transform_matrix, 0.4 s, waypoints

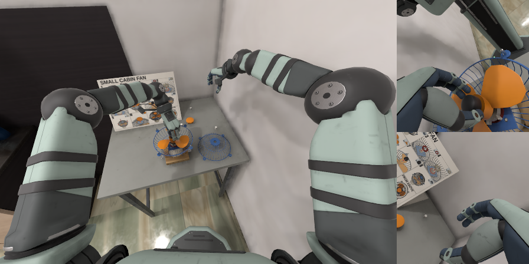R 700 -58 299, 19 9 -98, 84 49 21, 48, tips 13 8 105, 20 69 105, 5 69 105, -9 34 55. L 520 127 157, 0 0 -100, 77 64 0, 30, tips 15 -17 104, 20 -60 105, 5 -60 105, -8 -34 49. Base. Camera 135 2 621, 66 1 -75, 2 -100 0
right matrix: -0.502 0.843 0.193 0.700 0.865 0.494 0.091 -0.058 -0.019 0.212 -0.977 0.299; gripper: 0.048; thumb: 0.013 0.008 0.105; index: 0.020 0.069 0.105; middle: 0.005 0.069 0.105; ring: -0.009 0.034 0.055
left matrix: -0.641 0.767 0.004 0.520 0.767 0.641 0.003 0.127 0.000 0.004 -1.000 0.157; gripper: 0.030; thumb: 0.015 -0.017 0.104; index: 0.020 -0.060 0.105; middle: 0.005 -0.060 0.105; ring: -0.008 -0.034 0.049
base: 0.000 0.000 0.000

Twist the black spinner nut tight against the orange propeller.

right matrix: -0.502 0.843 0.193 0.699 0.865 0.494 0.090 -0.058 -0.020 0.212 -0.977 0.300; gripper: 0.049
left matrix: -0.998 0.070 0.000 0.522 0.070 0.998 0.010 0.127 0.000 0.010 -1.000 0.157; gripper: 0.027; thumb: 0.012 -0.021 0.104; index: 0.020 -0.059 0.105
